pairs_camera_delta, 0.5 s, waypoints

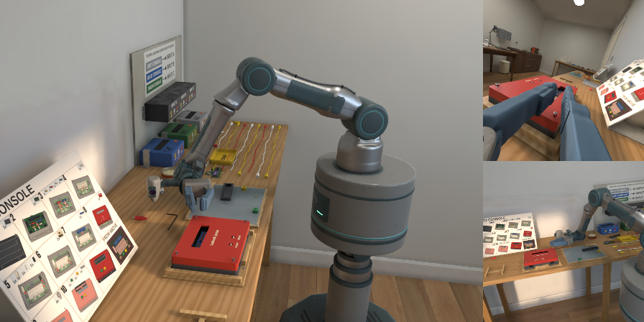R -127 122 1318, 18 33 -93, -98 3 -18, 13. Base. Camera 660, 4 -94 -35

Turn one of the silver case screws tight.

position x=-3 y=-4 z=-21 rotation rx=+18.5 ry=+3.3 rz=+1.4 grip=+9 | base forward=+0 left=+0 turn_left=+0.0
